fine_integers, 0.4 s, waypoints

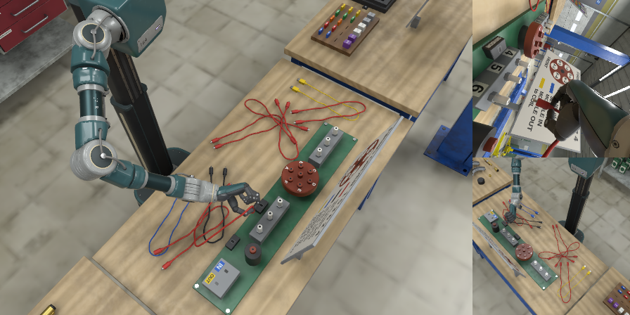R 627 -244 985, 93 -22 -30, 27 96 12, 0, tips 18 37 105, 19 53 107, 6 45 63, -10 42 56, -22 42 51. Base. Camera 889 -722 2181, -30 44 -85, 87 49 -5
62660,-24395,98514,3399,18488,-739,0,1796,3684,10512,1907,5313,10677,643,4542,6260,-1035,4221,5634,-2191,4157,5111,0,0,0

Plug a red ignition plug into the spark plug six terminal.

65093,-25259,97339,1528,16910,-957,0,2024,5381,9532,2304,3740,9585,643,4545,6253,-1053,4237,5601,-2153,4162,5122,-5,0,3
